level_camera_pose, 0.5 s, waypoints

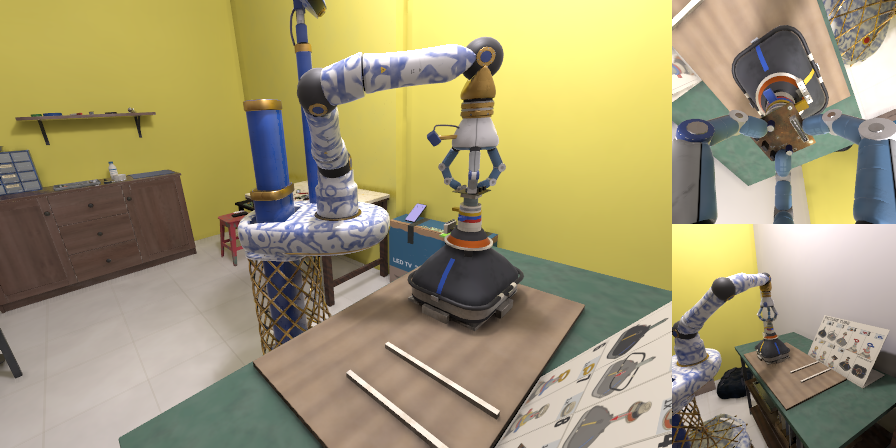R 276 168 656, -1 100 0, 33 0 94, 38, tips 0 -27 131, 26 14 133, -21 11 131. Base. Camera 435, -2 32 95, 100 6 0
R569542414499600500533500594038t500500500i500500500m500500500 B500500500

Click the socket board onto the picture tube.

R569541414499600500534500594044t500497500i503502502m497501500
